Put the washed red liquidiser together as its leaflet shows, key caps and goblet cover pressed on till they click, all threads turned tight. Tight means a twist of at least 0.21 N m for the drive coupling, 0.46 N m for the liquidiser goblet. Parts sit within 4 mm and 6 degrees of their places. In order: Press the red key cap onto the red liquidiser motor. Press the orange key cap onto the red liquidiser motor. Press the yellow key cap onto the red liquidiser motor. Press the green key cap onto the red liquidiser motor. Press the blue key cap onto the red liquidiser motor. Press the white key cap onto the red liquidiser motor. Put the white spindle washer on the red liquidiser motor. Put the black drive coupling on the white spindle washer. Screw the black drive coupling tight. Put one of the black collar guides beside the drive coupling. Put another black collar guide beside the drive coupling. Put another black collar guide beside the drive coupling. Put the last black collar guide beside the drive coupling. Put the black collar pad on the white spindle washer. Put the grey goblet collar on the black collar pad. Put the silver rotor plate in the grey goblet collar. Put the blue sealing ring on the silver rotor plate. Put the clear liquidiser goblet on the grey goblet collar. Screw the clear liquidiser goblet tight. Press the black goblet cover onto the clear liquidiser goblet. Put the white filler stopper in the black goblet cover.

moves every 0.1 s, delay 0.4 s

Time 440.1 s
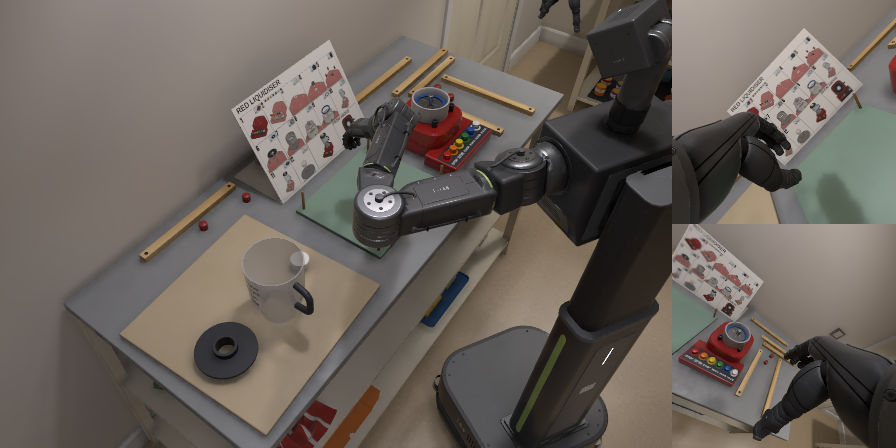C548 R633692588500600500432500573081t513490603i518588605m503590605r489590602l476588586e722666557 L509746532492599509572512431028t513481605i517441605m503440605r489440602l477438592e513707439

L470499434502477505500
L472500434501478505500
L473500433501478505500e536494467
L475501433501478505500
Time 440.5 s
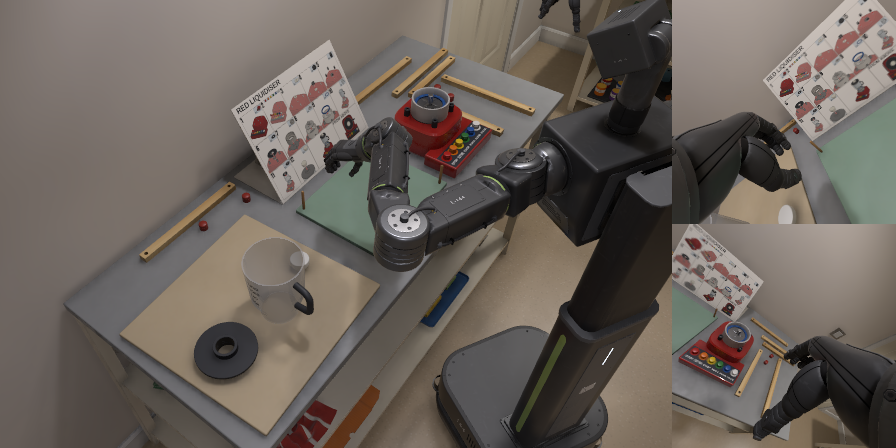C548 R633692588500600500432500573081t513490603i518588605m503590605r489590602l476588586e722666558 L496745509485598509587518454028t513481605i517441605m503440605r489440602l477438592e526702418

L476501432501478505500
L477502432500478505500
L478502433500479505500
L480503439499481504500
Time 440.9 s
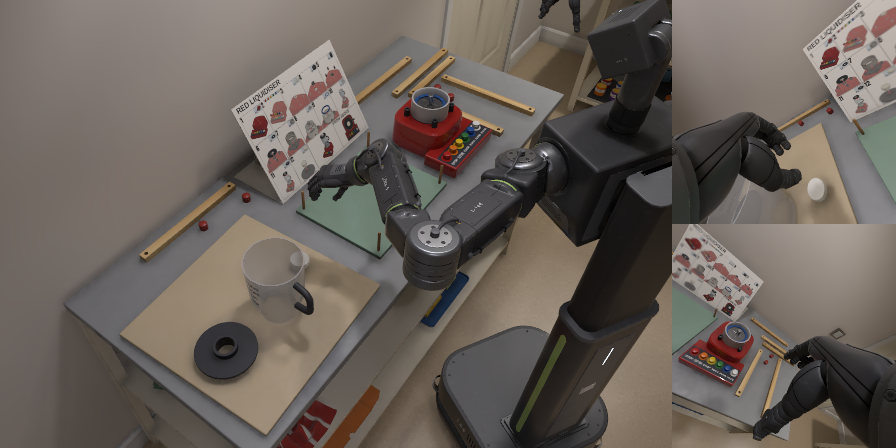C548 R633692588500600500432500573081t513490603i518588605m503590605r489590602l476588586e722666558 L487745491478597507594523473028t513481605i517441605m503440605r489440602l477438592e534699409

L484503448499484504500
L489505462499488503500
L494508477
L498510490
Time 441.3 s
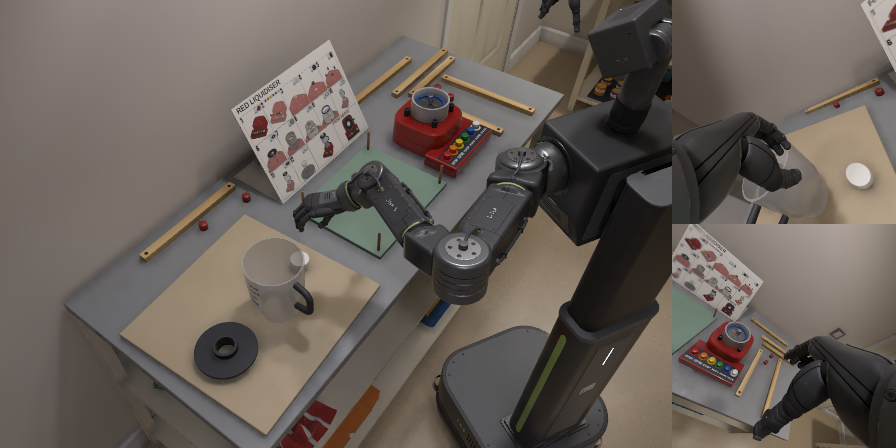C548 R633692588500600500432500573081t513490603i518588605m503590605r489590602l476588586e722666558 L478746467472596501596528499028t513481605i517441605m503440605r489440602l477438592e548698399

hold
hold
hold
hold
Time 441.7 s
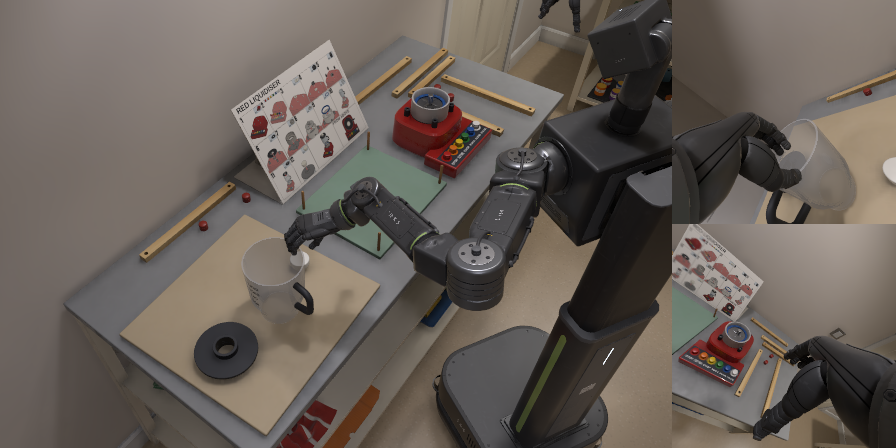C548 R633692588500600500432500573081t513490603i518588605m503590605r489590602l476588586e722666558 L475748457469595498595531508028t513481605i517441605m503440605r489440602l477438592e551697398

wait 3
L501499500
hold
hold
L502506500
L503513500
L503519500e496510502
L502521500
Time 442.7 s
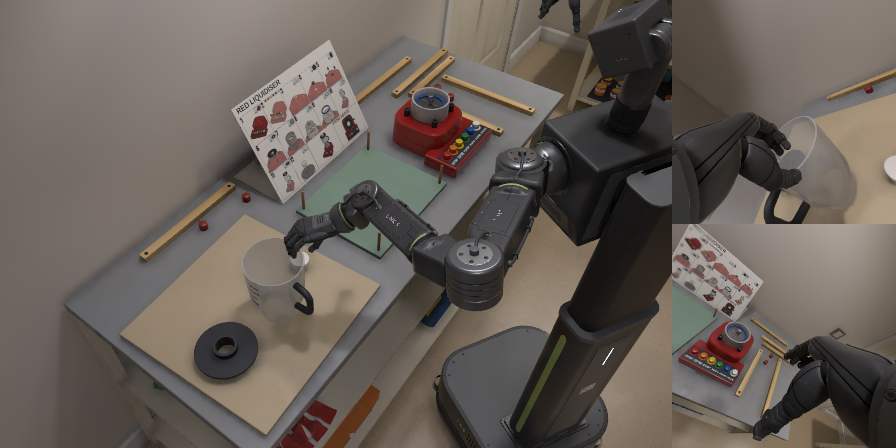C548 R633692588500600500432500573081t513490603i518588605m503590605r489590602l476588586e722666558 L475750457469595497595531509028t513481605i517441605m503440605r489440602l477438592e551698398

L501522500
L501522500
L501521500
L502519500
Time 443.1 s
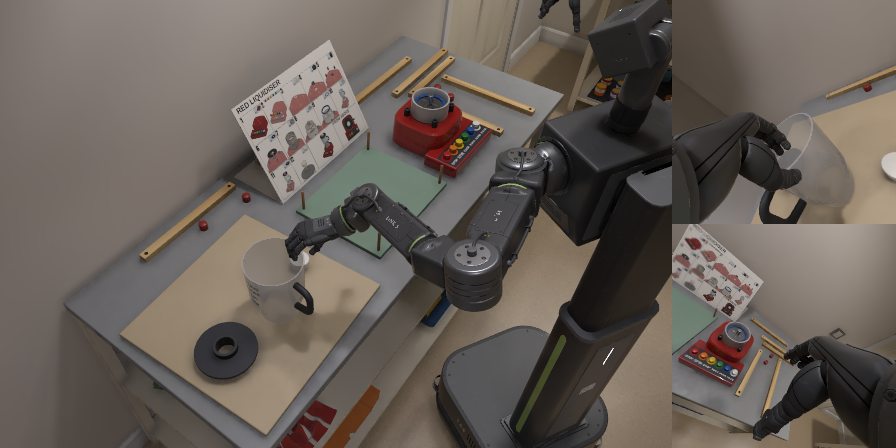C548 R633692588500600500432500573081t513490603i518588605m503590605r489590602l476588586e722666558 L475754457469595497595531509028t513481605i517441605m503440605r489440602l477438592e550700398

L502513500
hold
L501502499
hold
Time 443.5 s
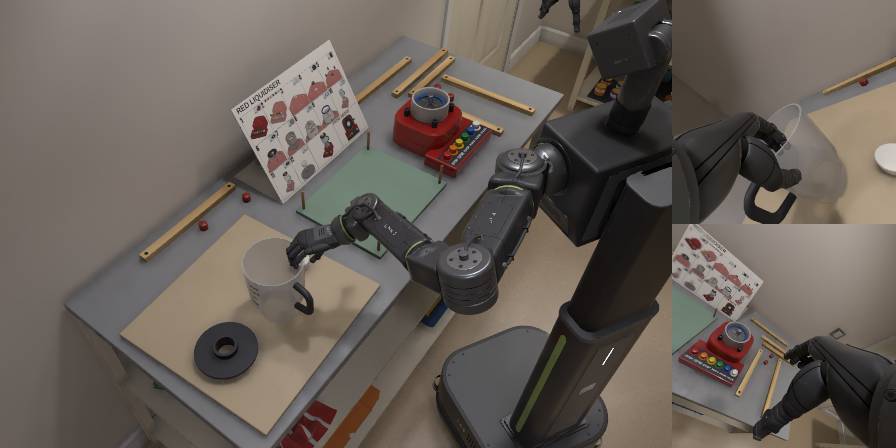C548 R633692588500600500432500573081t513490603i518588605m503590605r489590602l476588586e722666558 L475761457469595497595531509028t513481605i517441605m503440605r489440602l477438592e548702399

hold
Lt500497500i500503500m500503500r500503500l500502500
Lt500494500i500505500m500505500r500506500l500504500
Li500505500m500505500l500504500
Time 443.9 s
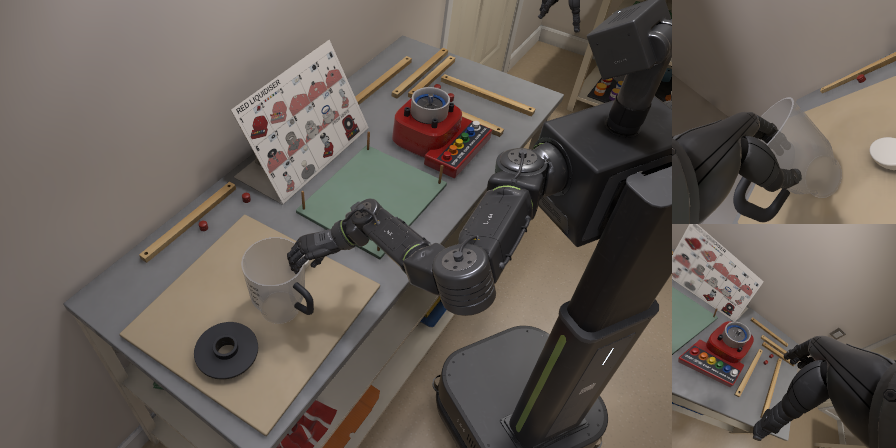C548 R633692588500600500432500573081t513490603i518588605m503590605r489590602l476588586e722666558 L475764457469595497595531508028t513481605i517441605m503440605r489440602l477438592e547703399

Lt500495500i500505500m500505500r500506500l500505500
Lt500495500i500505500m500505500r500506500l500503500
Lt500495500i500506500m500505500r500506500l501500500
Lt500495500i500506500m500505500r500506500
Lt500495500i500506500m500505500r500506500
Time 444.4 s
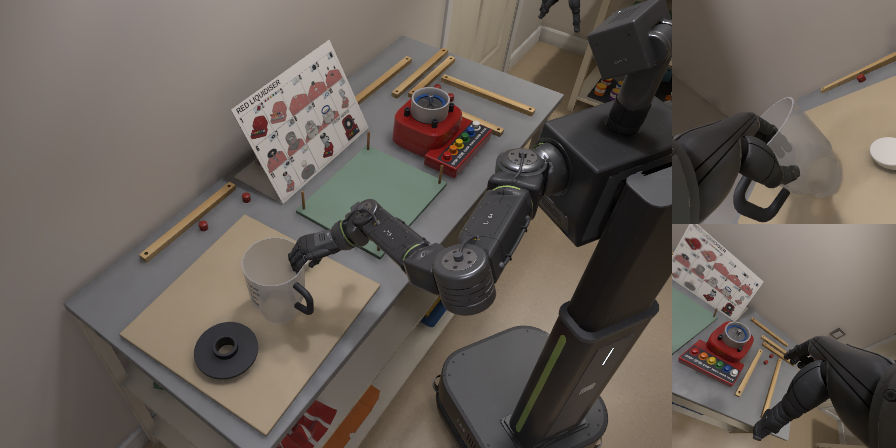C548 R633692588500600500432500573081t513490603i518588605m503590605r489590602l476588586e722666558 L475764457469595497595531508016t513475605i517446605m503446605r489446602l476442592e547703399

Lt500495500i500500499m500505500r500506499l500499500
Lt500495500m500505500r500505499
L501498500t500498500i500501500m500501500r501502499
L501491500t502482492i499512496m500504497r501503499l500501500
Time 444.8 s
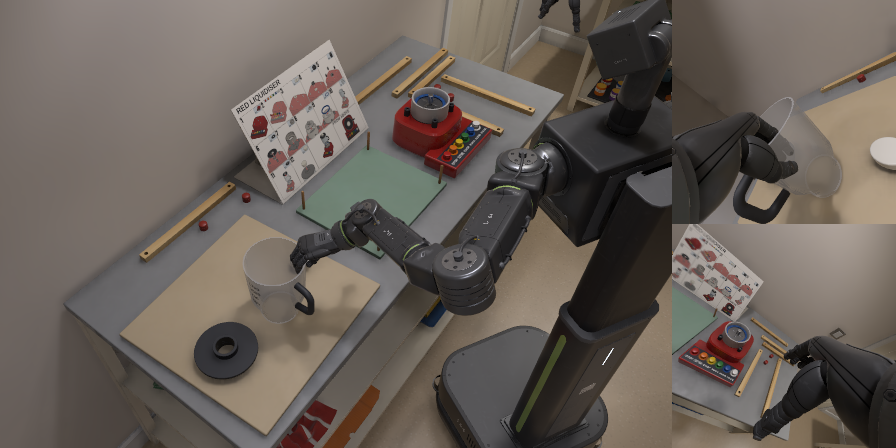C548 R633692588500600500432500573081t513490603i518588605m503590605r489590602l476588586e722666558 L475764457469595497595531508006t513470605i517451606m503451605r489452603l477443592e547703399

L501484500t504467480i499522490m501508494r501505498
L502479504500502500500t504466478i499522489m501509494l500502499
L505478510500504500500t503471482i499519491m500508496l500502499
L508477523500510501500t504468479i499521489m500509495r501506497l501502500
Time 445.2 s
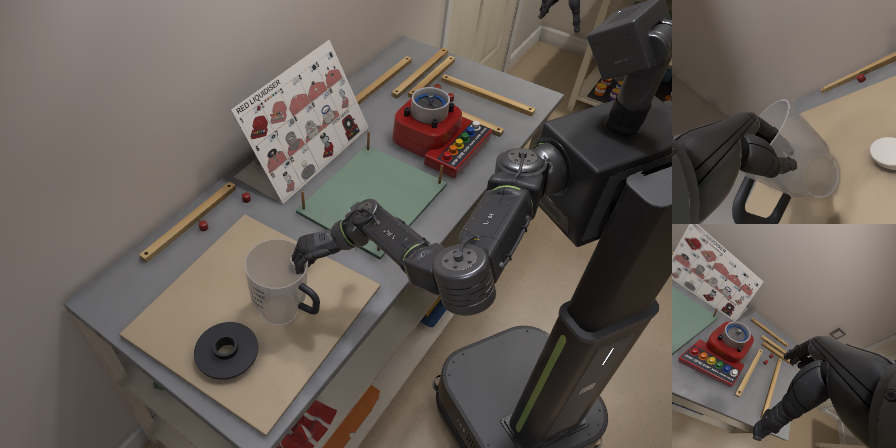C548 R633692588500600500432500573081t513490603i518588605m503590605r489590602l476588586e722666558 L475763457469595497595531509000t513466605i517452606m503455605r490456602l477442592e548703399

L511475536500515501500t504465476i498524488m500510495
L514473547500520501500t505461471i497525486m501510494r501506497l501502500
L516472554500523501500l500502500
L517473557500525501500l500502500
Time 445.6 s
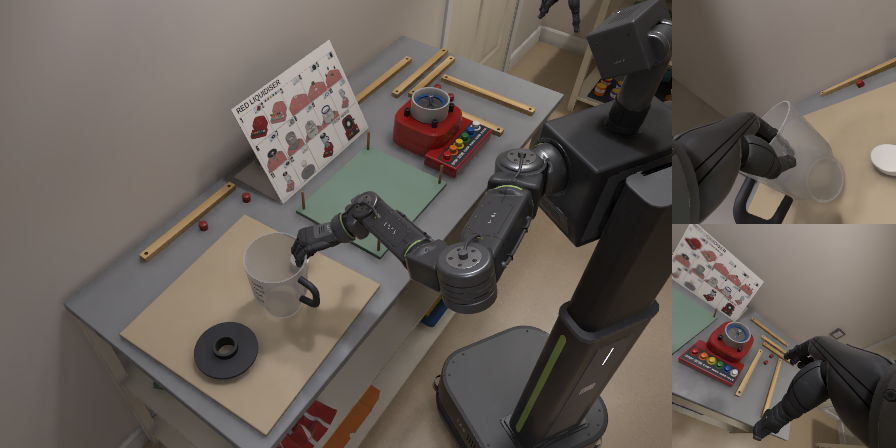C548 R633692588500600500432500573081t513490603i518588605m503590605r489590602l476588586e722666558 L476758459470595498595530506000t514465604i518454605m503456604r489456602l476444591e548701399

L518473558500525501500l500502500e481500512
L519475558501525501500
L520475558501525501500t504462472i498526485m502509495l500502500
L521477556501526502500
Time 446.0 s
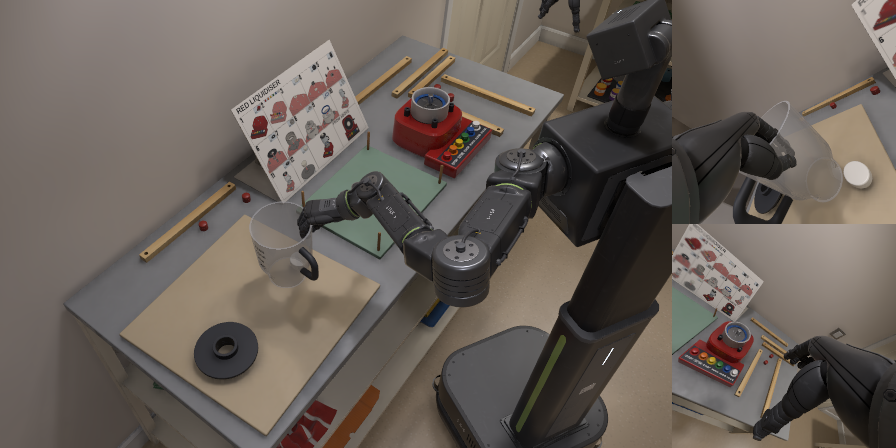C548 R633692588500600500432500573081t513490603i518588605m503590605r489590602l476588586e722666558 L480749477470595506594531483000t515464604i518454605m502457604r490457602l477446592e545698401

L522478556501526502500l500502500
L523480555501526501500
L524481555501526501500l501502499
L525482554501526501500
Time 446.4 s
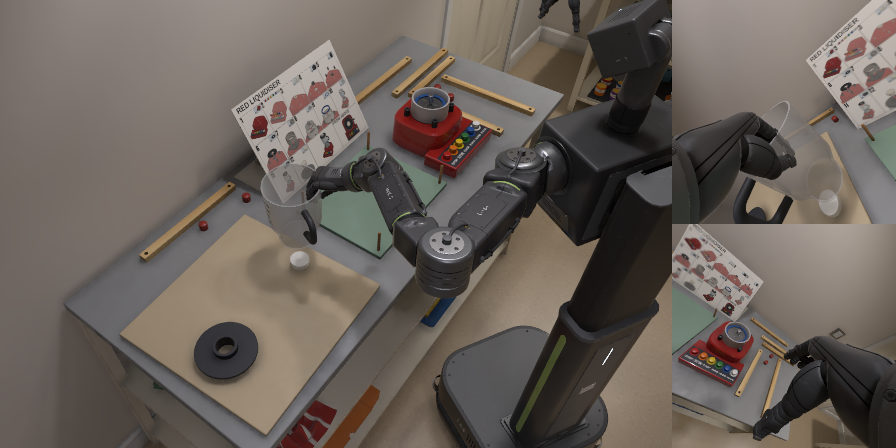C548 R633692588500600500432500573081t513490603i518588605m503590605r489590602l476588586e722666558 L486743493472595513587531461000t515464604i518454605m504456604r490457602l477448592e539699405

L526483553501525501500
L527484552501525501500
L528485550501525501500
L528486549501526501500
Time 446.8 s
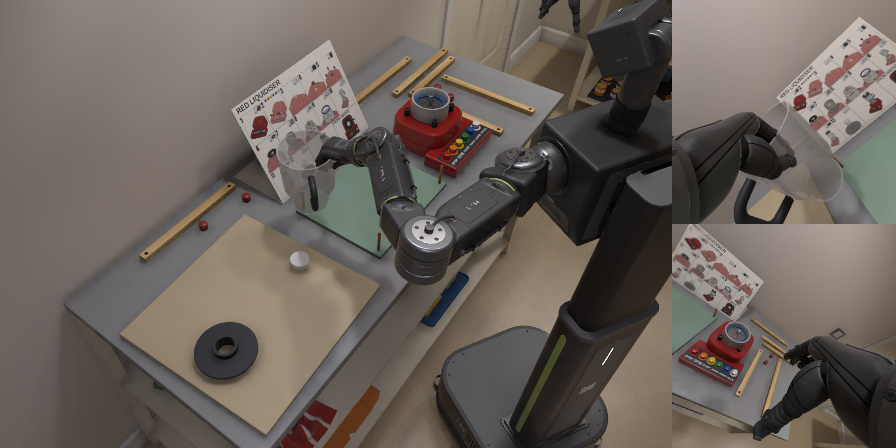C548 R633692588500600500432500573081t513490603i518588605m503590605r489590602l476588586e722666558 L493737511476595521572531438000t515464604i517454605m505456604r490457602l477451591e532699411

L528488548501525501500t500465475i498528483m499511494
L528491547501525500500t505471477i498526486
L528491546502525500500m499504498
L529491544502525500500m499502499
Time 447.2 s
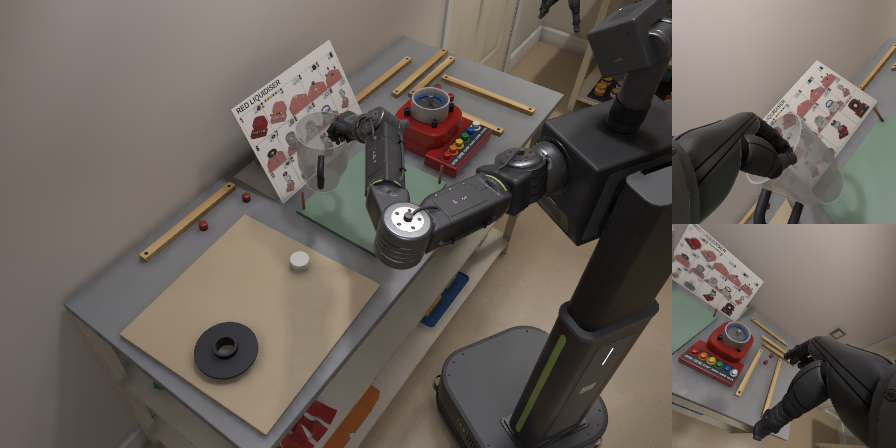C548 R633692588500600500432500573081t513490603i518588605m503590605r489590602l476588586e722666558 L503731530483595527549532419000t514455600i518454605m505462601r490461600l478451591e521701424

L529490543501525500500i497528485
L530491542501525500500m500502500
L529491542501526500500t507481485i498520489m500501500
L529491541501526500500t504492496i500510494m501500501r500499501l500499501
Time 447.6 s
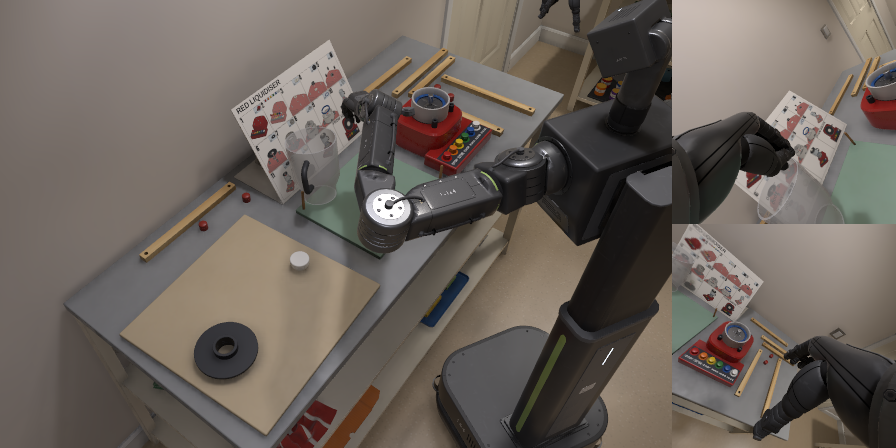C548 R633692588500600500432500573081t513490603i518588605m503590605r489590602l476588586e722666558 L510729544490595531528532409000t514454599i518453606m504465600r490462599l478451591e516703433

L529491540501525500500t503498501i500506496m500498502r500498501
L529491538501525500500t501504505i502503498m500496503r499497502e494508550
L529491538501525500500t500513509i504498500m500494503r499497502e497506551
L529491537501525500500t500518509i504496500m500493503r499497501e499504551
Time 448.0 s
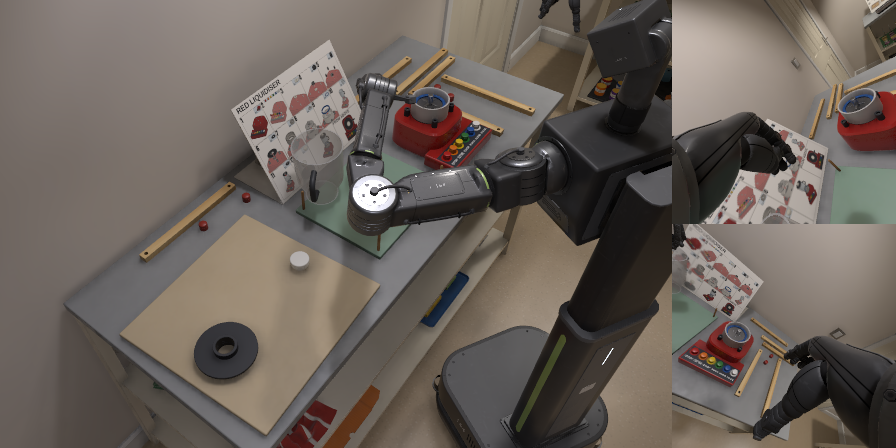C548 R633692588500600500432500573081t513490603i518588605m503590605r489590602l476588586e722666558 L520726558500594533501533406000t511445594i517464602m503464600r490462599l478451591e511707447

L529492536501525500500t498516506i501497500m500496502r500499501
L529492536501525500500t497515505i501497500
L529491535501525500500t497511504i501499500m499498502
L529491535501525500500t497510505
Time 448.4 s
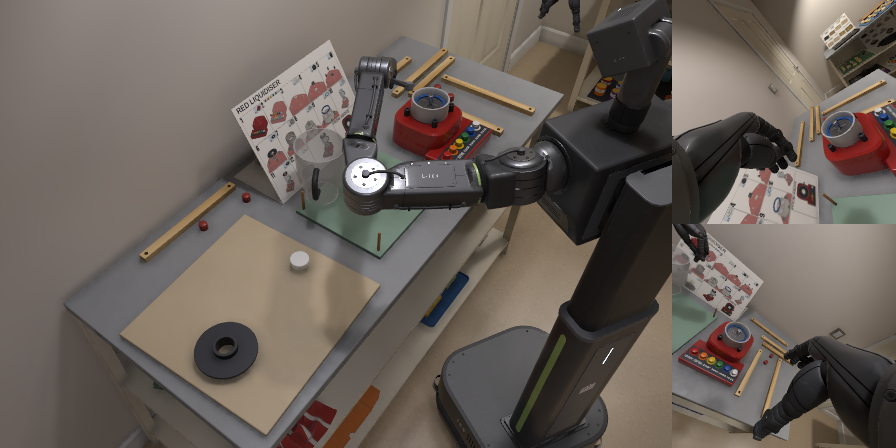C548 R633692588500600500432500573081t513490603i518588605m503590605r489590602l476588586e722665557 L530723572510594531472533410000t513447599i520462602m504461603r489458602l477450592e509711467

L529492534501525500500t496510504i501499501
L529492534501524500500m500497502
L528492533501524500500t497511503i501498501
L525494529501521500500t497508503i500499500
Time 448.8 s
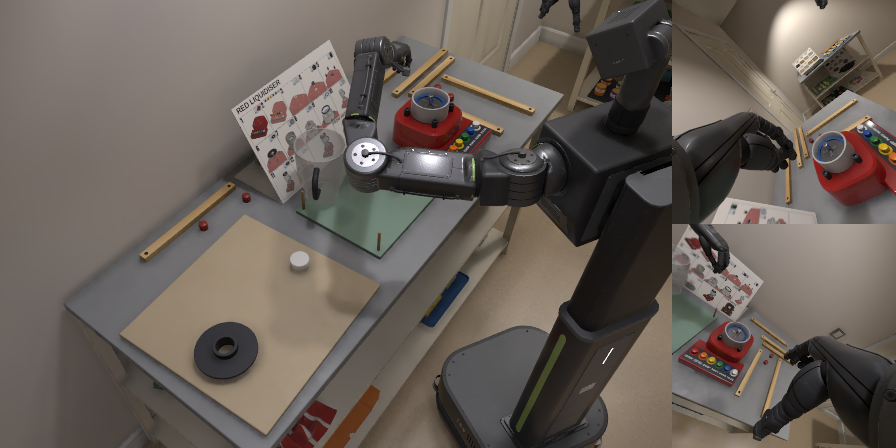C548 R633692588500600500432500573081t513490603i518588605m503590605r489590602l476588586e722666557 L538721582518594528451533420000t513450600i520461601m503462603r490458602l477450592e510712480

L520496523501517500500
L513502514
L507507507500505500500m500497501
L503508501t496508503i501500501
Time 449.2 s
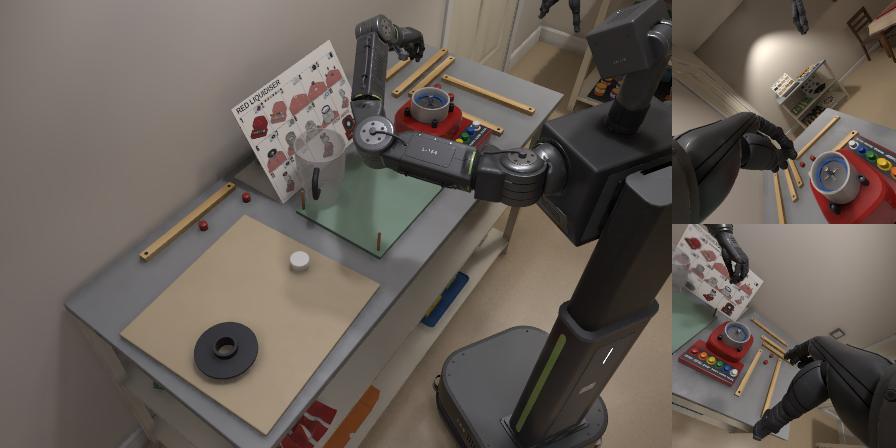C548 R633692588500600500432500573081t513490603i518588605m503590605r489590602l476588586e722666557 L548719594526594522429534439000t513452601i521460602m503462603r490458602l477450592e519712503

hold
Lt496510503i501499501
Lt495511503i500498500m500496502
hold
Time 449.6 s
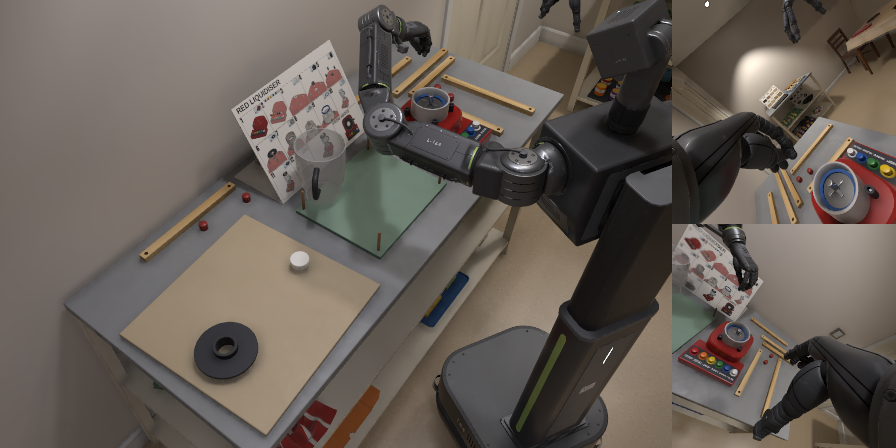C548 R633692588500600500432500573081t513490603i518588605m503590605r489590602l476588586e722666557 L552720598528594520424534445000t513452601i521460602m504462603r490458602l477450592e523712509

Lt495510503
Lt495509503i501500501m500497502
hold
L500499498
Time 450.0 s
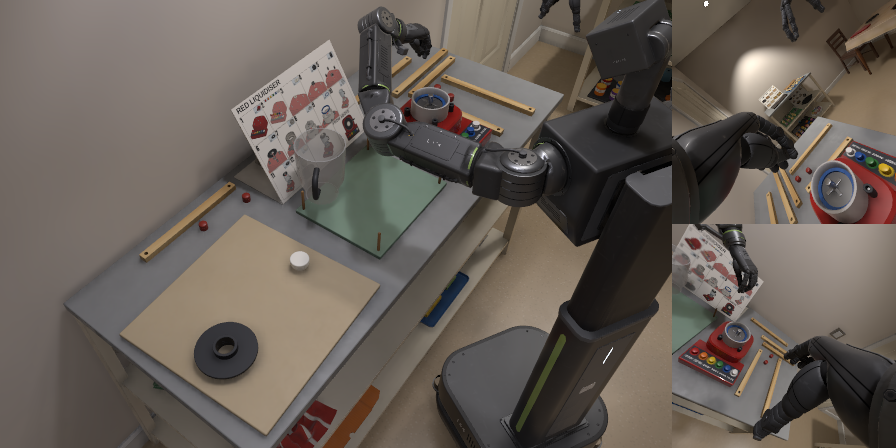C548 R633692588500600500432500573081t513490603i518588605m503590605r489590602l476588586e722666557 L552721598528594520424534445000t513453602i521459602m504462603r490458602l477450592e523712509

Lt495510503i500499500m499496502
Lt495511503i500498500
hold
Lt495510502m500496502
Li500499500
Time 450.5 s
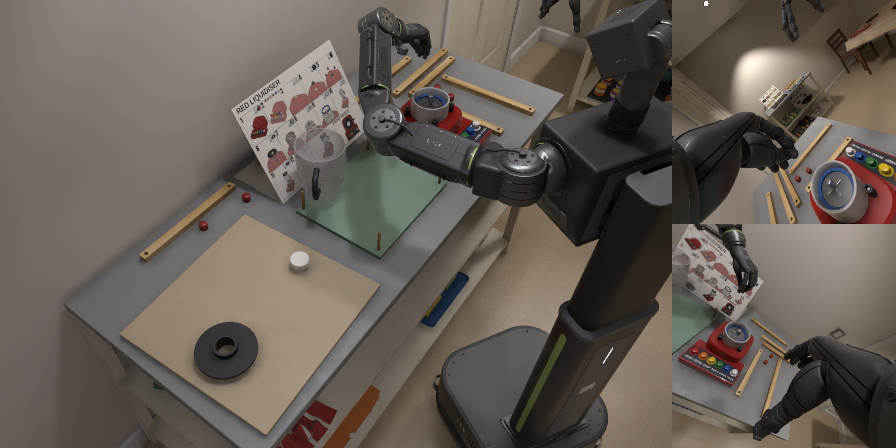C548 R633692588500600500432500573081t513490603i518588605m503590605r489590602l476588586e722666557 L552721598528594520424534445000t513453602i522459603m504462603r490458602l477450592e523712509

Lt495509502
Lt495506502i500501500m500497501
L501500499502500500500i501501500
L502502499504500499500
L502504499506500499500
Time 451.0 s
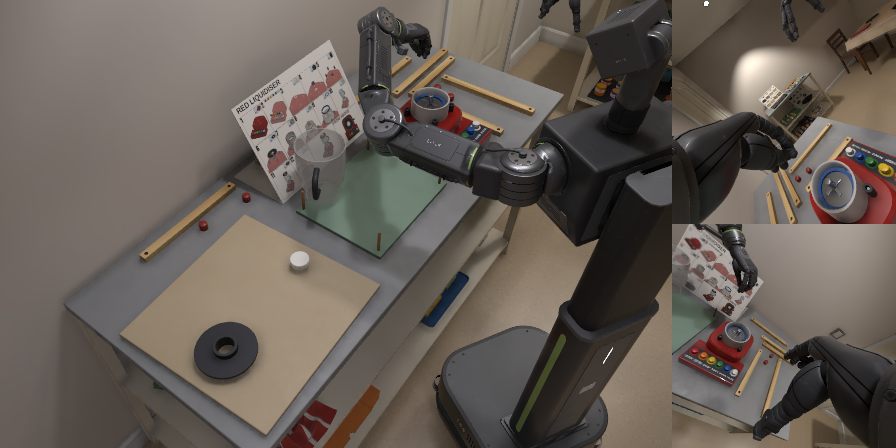C548 R633692588500600500432500573081t513490603i518588605m503590605r489590602l476588586e722666557 L552721598528594520424534445000t513454602i521459602m504462603r490458602l477450592e523712509

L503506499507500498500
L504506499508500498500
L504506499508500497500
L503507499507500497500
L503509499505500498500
